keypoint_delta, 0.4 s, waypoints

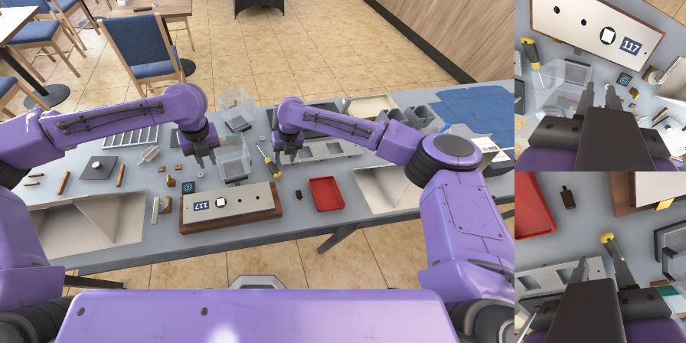R 96 587 432, 1 100 -1, -99 0 -13, 46. L -148 488 349, 1 100 0, -93 1 -36, 24. Base. Head 0 57. Camera 682, 0 84 54, 100 0 0

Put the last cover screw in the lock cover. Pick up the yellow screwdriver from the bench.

R463532522493501525507500481 L364501556513500480483500519 B500500500 E500500
